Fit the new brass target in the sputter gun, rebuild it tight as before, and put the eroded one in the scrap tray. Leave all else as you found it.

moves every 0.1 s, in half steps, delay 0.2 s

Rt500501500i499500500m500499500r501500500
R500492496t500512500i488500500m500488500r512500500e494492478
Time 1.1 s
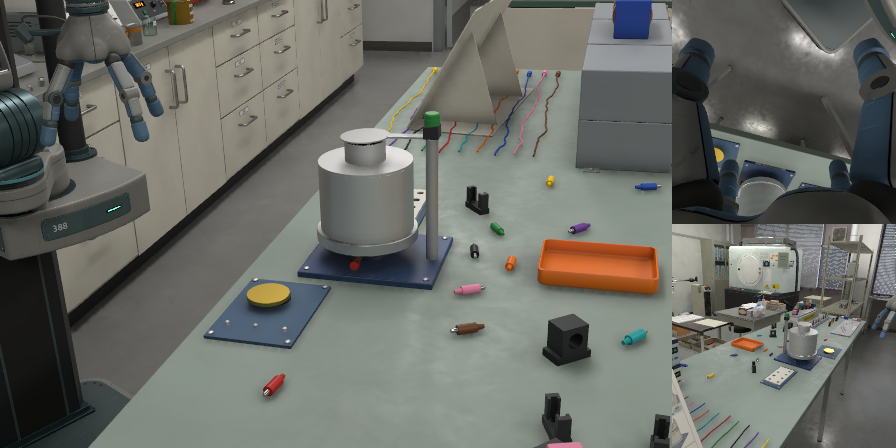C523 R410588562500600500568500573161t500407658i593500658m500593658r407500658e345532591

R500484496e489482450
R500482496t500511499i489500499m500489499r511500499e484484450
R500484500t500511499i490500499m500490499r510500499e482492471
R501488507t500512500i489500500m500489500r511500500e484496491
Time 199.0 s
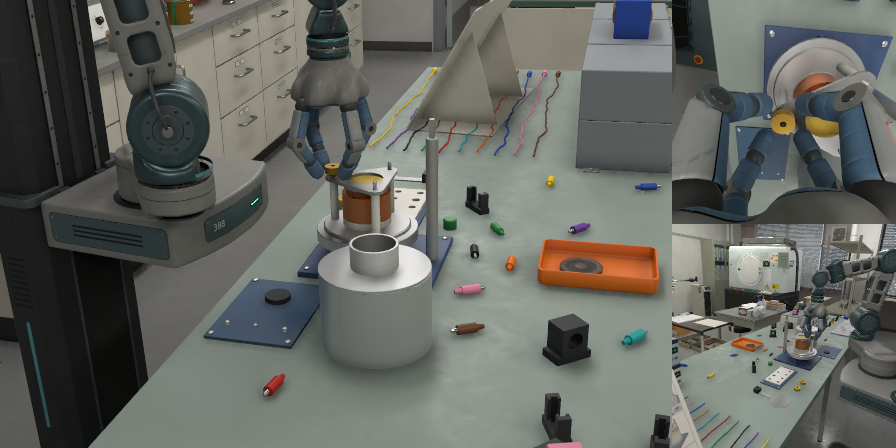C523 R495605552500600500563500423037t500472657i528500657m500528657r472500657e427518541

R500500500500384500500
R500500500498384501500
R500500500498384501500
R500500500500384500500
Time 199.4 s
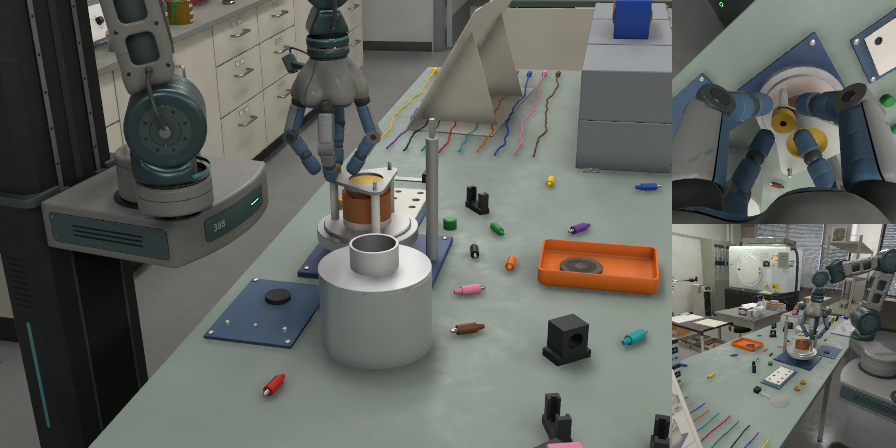C523 R495605552500600500600500498037t500472657i528500657m500528657r472500657e427518541

R500498500500384500500
R500498500500384500500
R500500500500384500500
R500500500500384500500
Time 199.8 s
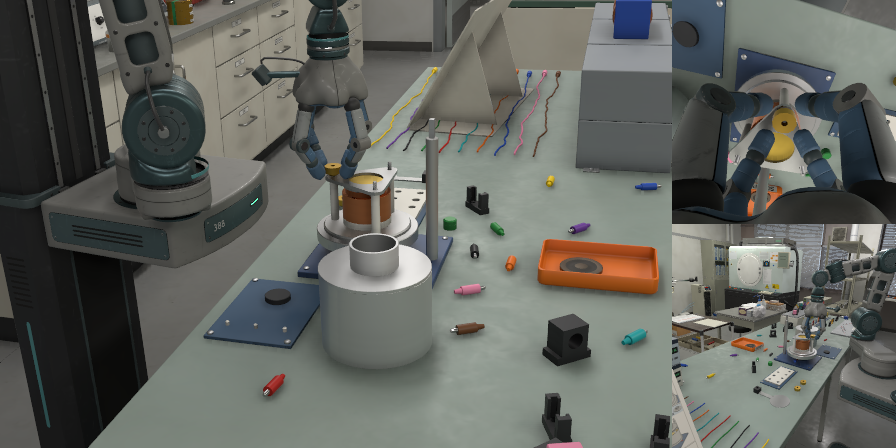C523 R495605552500600500566500575037t500472657i528500657m500528657r472500657e427518541

R500500500500384500500
R500500500500384500500
R500500500500384500500
R500500500500384500500
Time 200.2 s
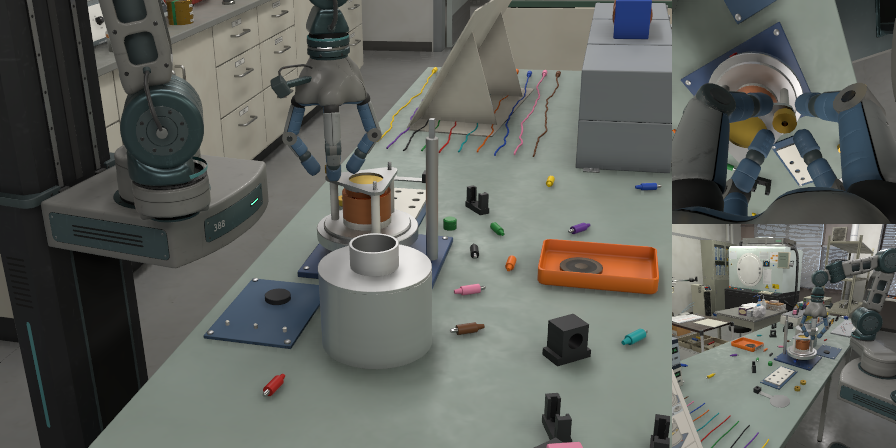C523 R495605552500600500486500599037t500472657i528500657m500528657r472500657e427518541

R500500500500384500500
R500500500500396500500t500512500i489500500m500488500r511500500
R500500500499420498500
R500500500499450498500t500511500i489500500m500489500r511500500
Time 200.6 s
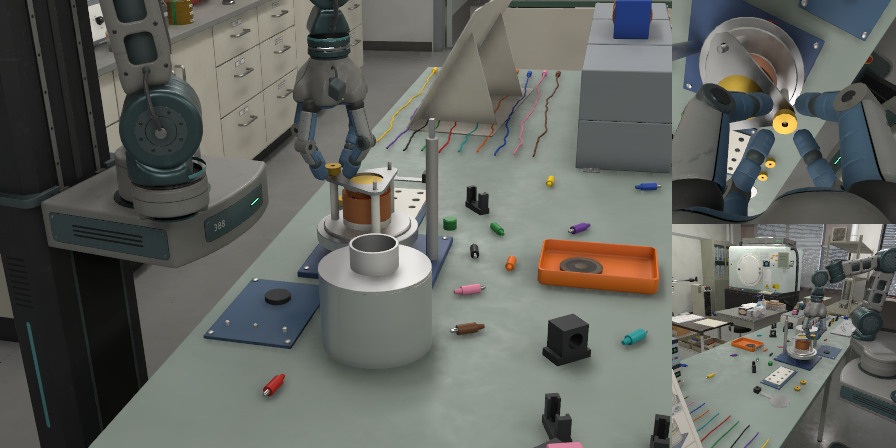C523 R495605552499600500416500554037t500472657i528500657m500528658r472500657e427518541

R500500500500478500500t500500499i498500500m500500499r502500500
R500500500500514500500t500505497i493500496m500490495r507500496
R500502500500556500500t500510494i486500492m500483491r514500492
R500500500500590500500t500514493i481500489m500478488r520500489
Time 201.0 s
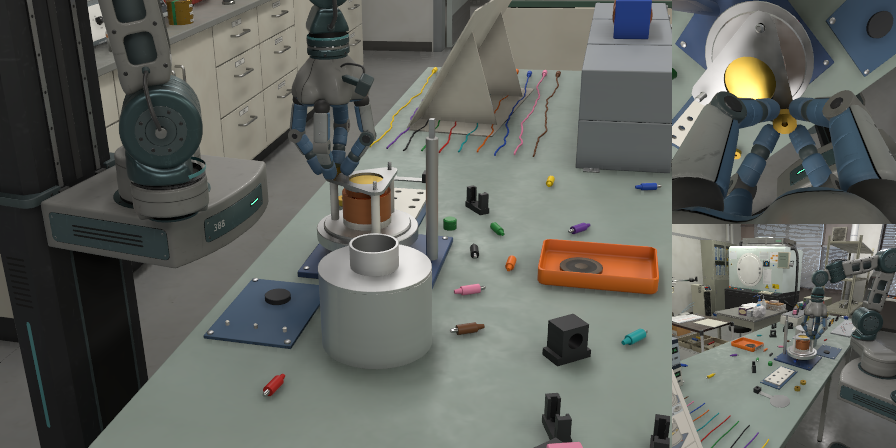C523 R495605552500600500404500527022t500481658i521500658m500521659r480500659e427518541

R500500500500610500500
R500498500500618500500
R500498500500620500500
R500498500500620500500
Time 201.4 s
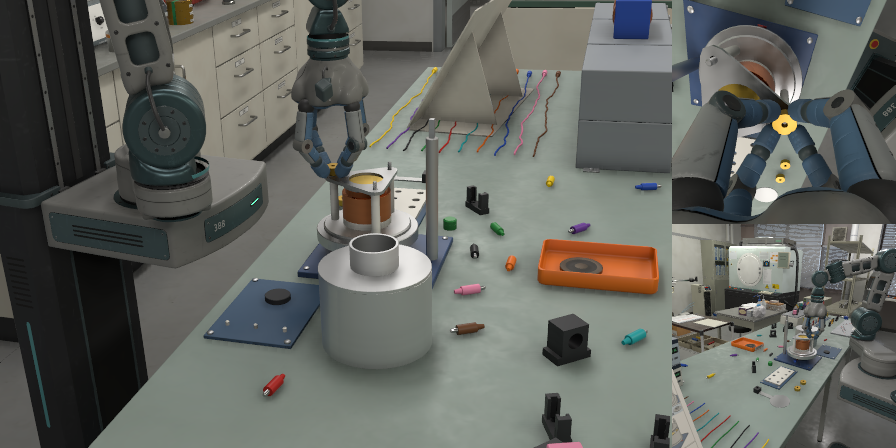C523 R495605552500600500442500582019t500482657i519500657m500520657r481500657e427518541

R501498502500620500500e501496494
R501498502500620500500
R501498502499620498500
R503498500500620500500
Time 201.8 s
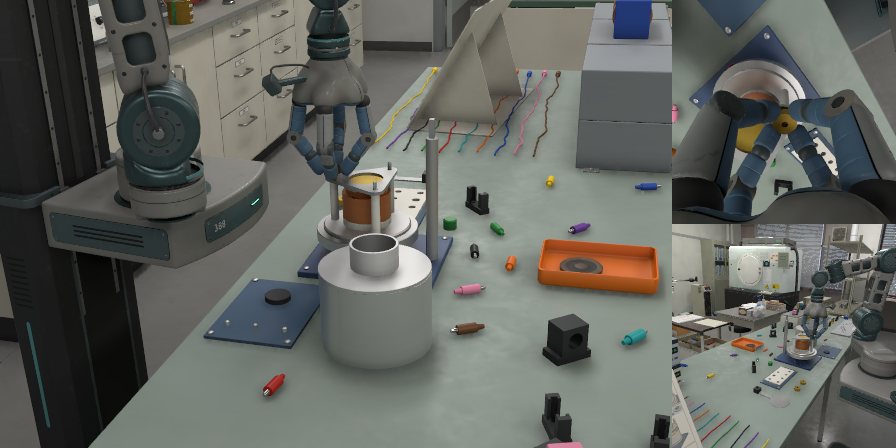C523 R495605552500600500527500596019t500482657i519500657m500519657r481500657e427518540

R503498500502620499500
R503498500502622499500
R503498500500622500500
R503498500500620500500
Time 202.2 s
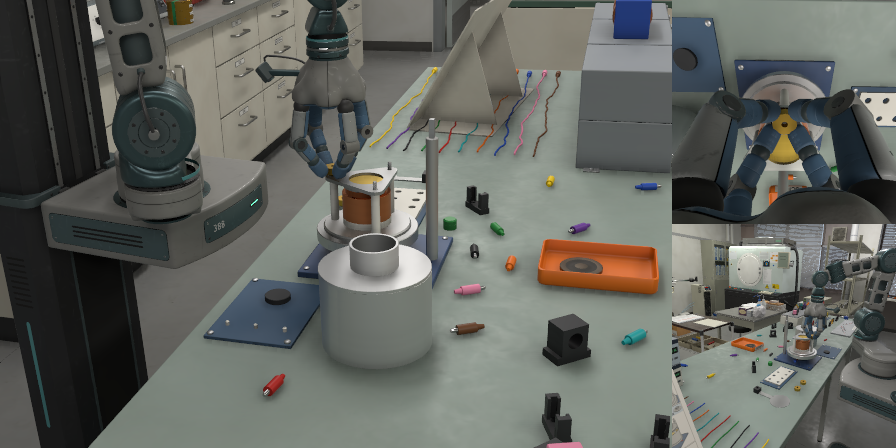C523 R494605552500600500592500539019t500482657i519500657m500519657r482500657e427518540

R503498500500620500500
R503498500499620498500
R503498500499620498500
R502498499502622499500
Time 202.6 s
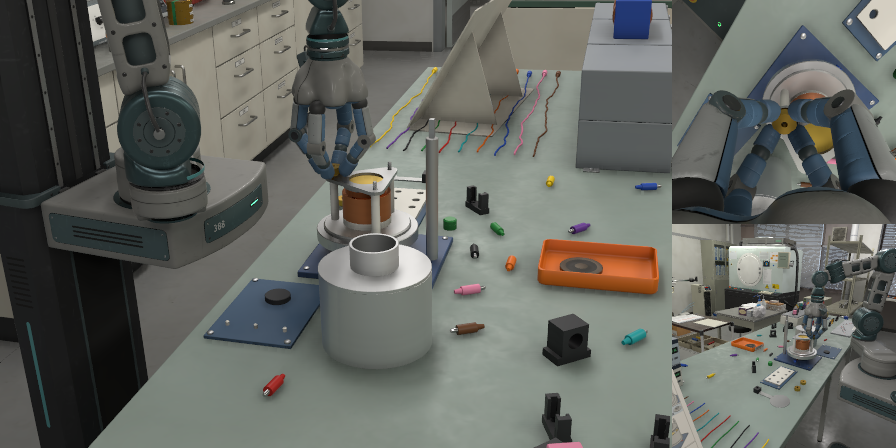C523 R494605552499600500588500452019t500482657i519500657m500519657r481500657e427518541

R503498498502622499500
R502498499500620500500
R502498499499620498500
R502498499499620498500
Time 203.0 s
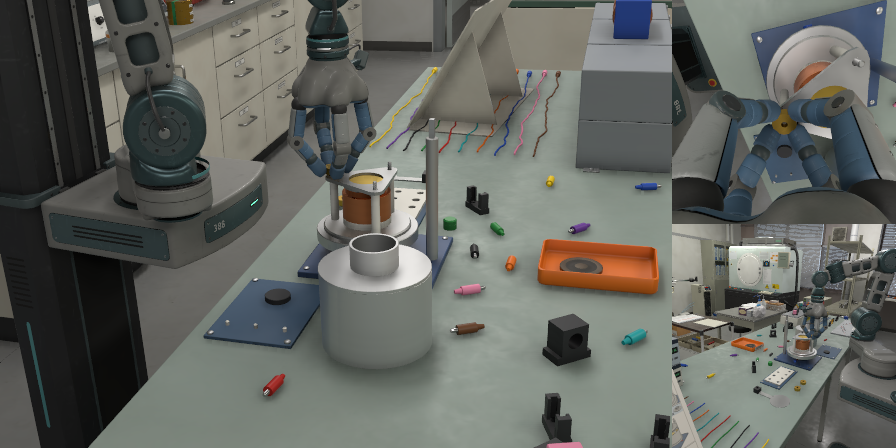C523 R495605552500600500517500402019t500482657i519500657m500519657r481500657e427518541

R502498499500622500500
R502498499500616500500
R502498499500602500500
R502498499500574500500t500506497i491500496m500490495r510500495
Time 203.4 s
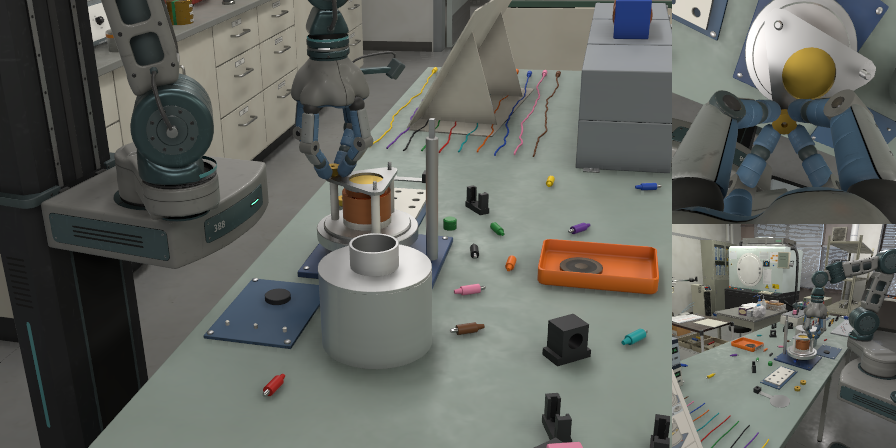C523 R495605552500600500434500425019t500482657i519500657m500519657r481500657e427519541

R502498499500536500500t500499500i499500500m500499500r499500500
R500498500499510498500t500498500i502500500m500502500r498500500
R500498500t500496500i504500500m500504500r496500500
R500498500500500500500t500491500i509500500m500508499r492500500
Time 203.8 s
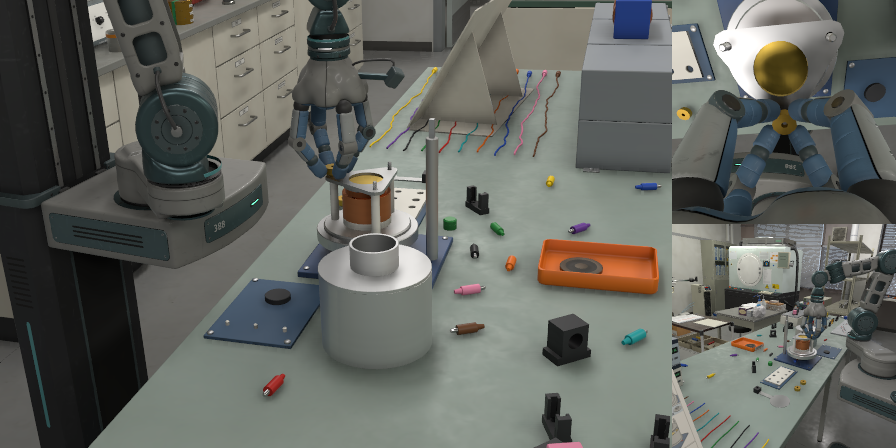C523 R495605552500600500408500460021t500481657i520500657m500521658r479500658e427519542

hold
Ri505500500m500504500r495500500
R499500498500494500500
R499500498500462500500
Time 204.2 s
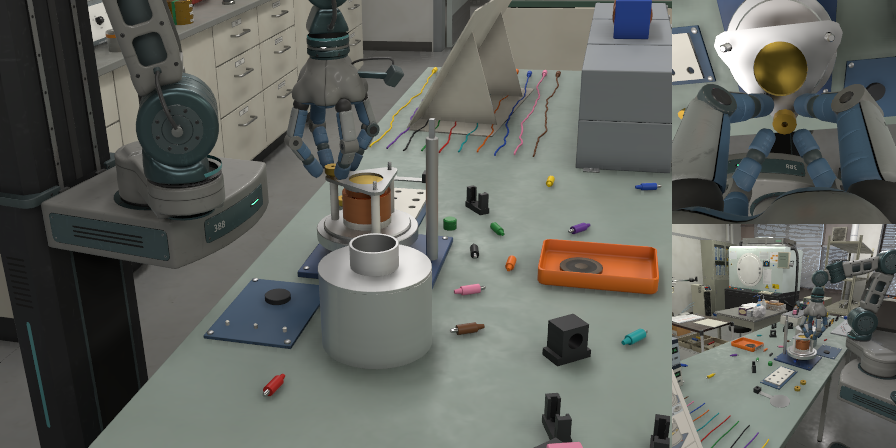C523 R495605552500600500408500460037t500472657i528500657m500528657r472500658e426519542

R500500500500426500500
R500500500500400500500
R500500500500386500500
R500500500500380500500
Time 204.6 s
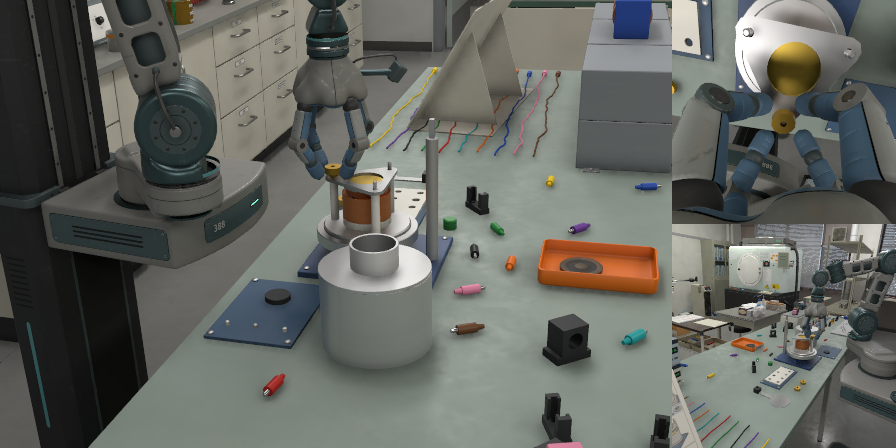C523 R495605552500600500429500430038t500471657i528500657m500529658r471500658e426519542

R500500500500380500500
R500500500500380500500
R500500500500380500500
R500500500500380500500
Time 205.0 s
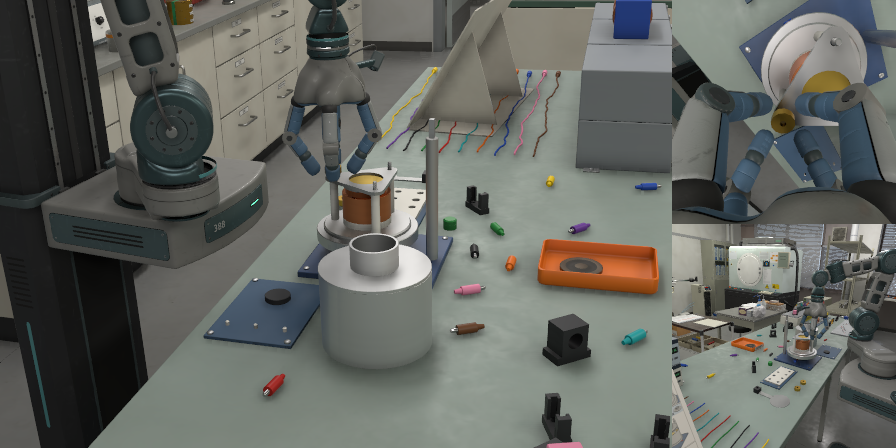C523 R495605552500600500510500400038t500471657i528500657m500529658r471500658e426519541

R500500500500380500500
R500500500500380500500
R500500500500380500500
R501500502500380500500
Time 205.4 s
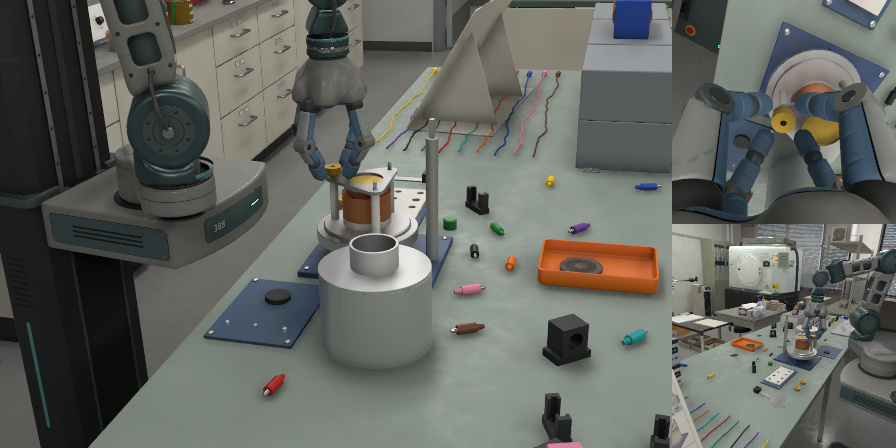C523 R495605552500600500584500445038t500471657i528500657m500529658r471500658e427519541

R500500500500380500500
R500500500500380500500
R500500500500380500500
R500500500499380498500
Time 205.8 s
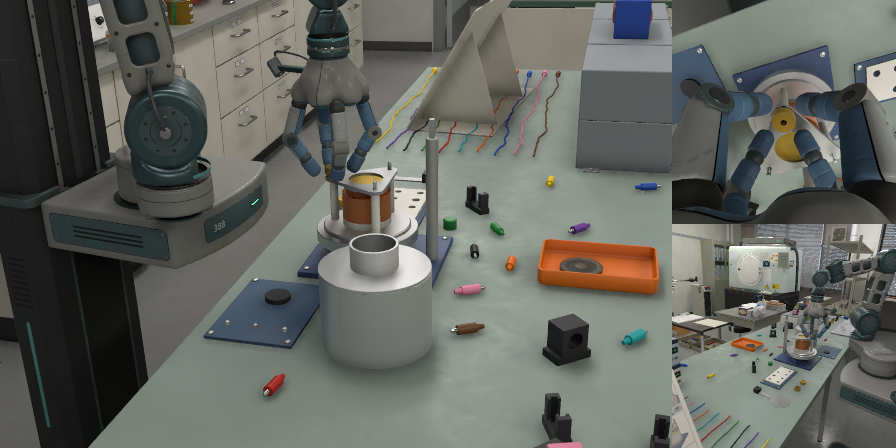C523 R495605552500600500595500531038t500471657i528500657m500529658r471500658e427518541

R500500500499380498500
R500500500498380501500
R500500500498380501500
R501500502500380500500
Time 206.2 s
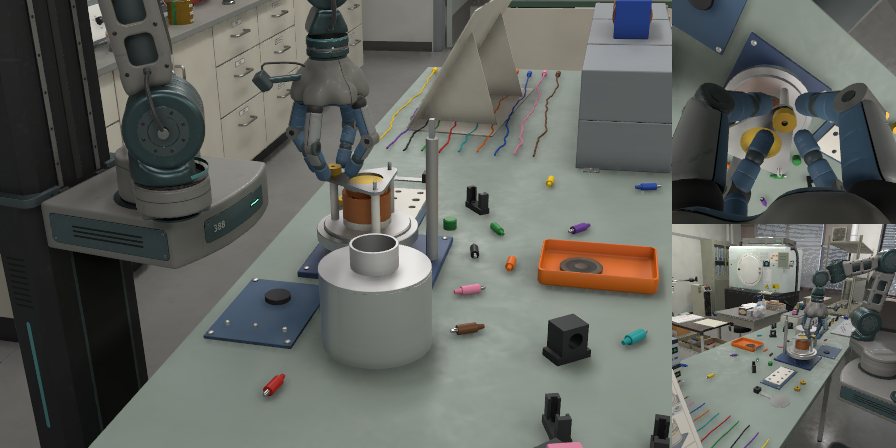C523 R495605552500600500535500594038t500471657i528500657m500529658r471500658e427518541

R500498500500380500500
R500500500500380500500
R500500500500382500500t500505500i495500500m500494500r506500500
R500500500500392500500t500511500i489500500m500488500r512500500
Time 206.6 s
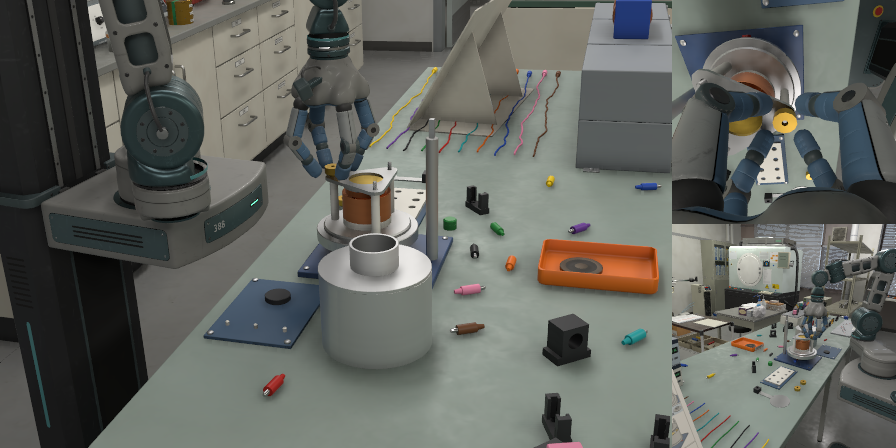C523 R495605552500600500449500586038t500471657i528500657m500529658r471500658e427518541

R500500500500408500500t500511500i489500500m500487500r512500500
R500500500500444500500t500503500i497500500m500498499r503500499
R500500500500486500500t500502498i495500497m500493496r505500496
R499500498500536500500t500506495i488500492m500485491r513500492
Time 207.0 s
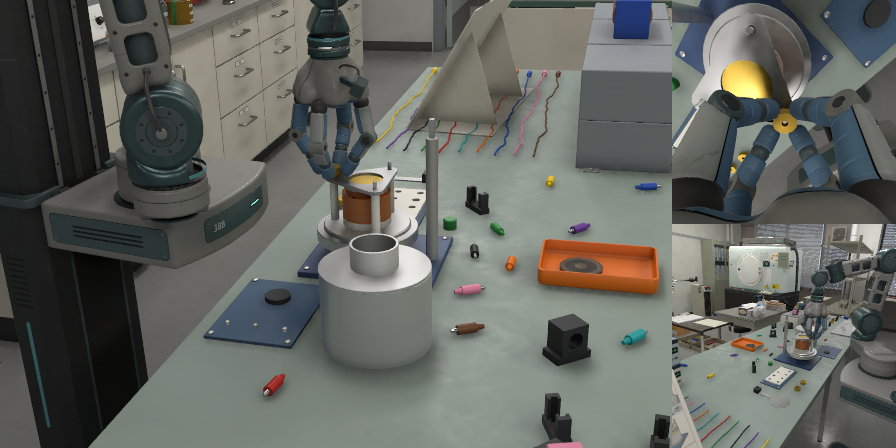C523 R495605552500600500404500530022t500480658i521500658m500521659r480500658e427518541

R500500500500574500500t500511494i482500490m500480489r519500490
R500498500499600498500t500510495i484500491r517500491
R502498499499614498500m500483491
R502498499500620500500e500496497
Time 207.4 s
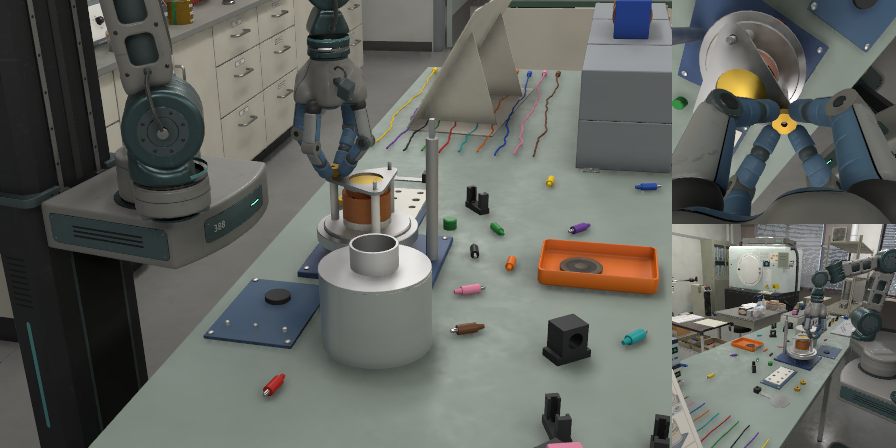C523 R495605552500600500419500559019t500481656i519500656m500519657r481500656e427518541

R500498500500620500500
R500498500500620500500
R502498499500622500500
R500496500500622500500
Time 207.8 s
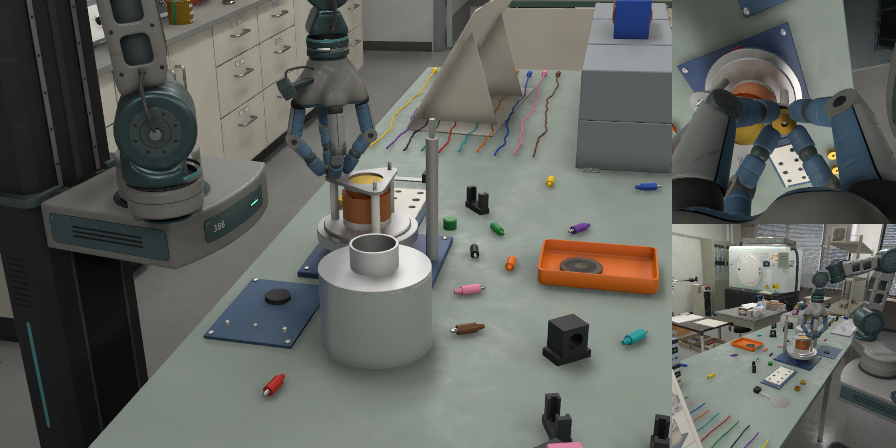C523 R495605552500600500495500600019t500481656i519500656m500519657r481500656e427518540

R500496500500620500500
R503498500500620500500
R503498500499620498500
R502496499499620498500
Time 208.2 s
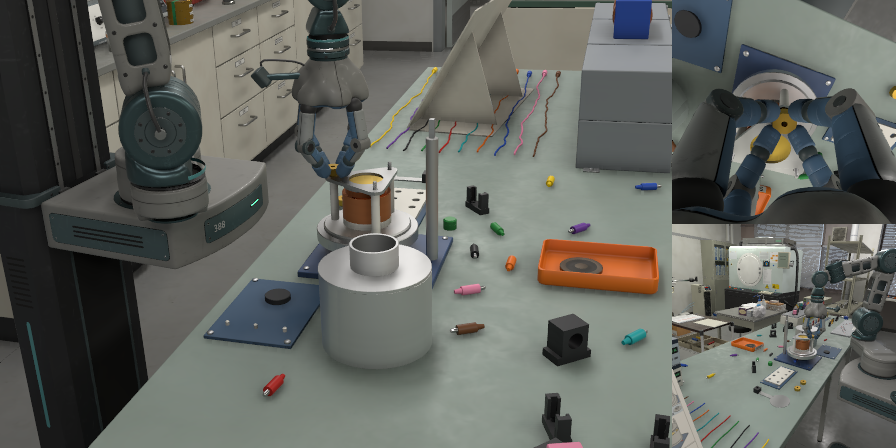C523 R495605552500600500575500566019t500481656i519500656m500519657r481500656e427518541

R503496500502620499500
R503496500502620499500
R502496499500620500500
R503496500500622500500e502496499
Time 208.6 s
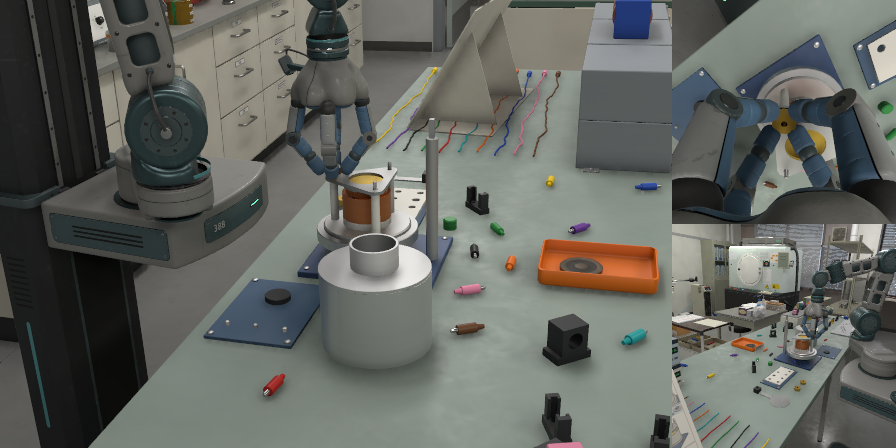C523 R495605552500600500599500483019t500481656i519500656m500519657r481500656e427518541

R503496500500622500500
R502496499500620497500
R502496499499620498500
R502496499500620500500
